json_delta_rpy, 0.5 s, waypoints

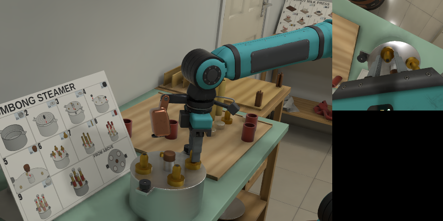R 411 493 965, 0 0 -100, -62 79 0, 35. Camera -23 1442 1514, 45 -81 -39, -86 -51 7

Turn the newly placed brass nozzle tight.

{"arm": {"position": {"x": 0.1, "y": 0.4, "z": 0.1}, "rotation": {"roll": 0.3, "pitch": -0.2, "yaw": 67.5}}}
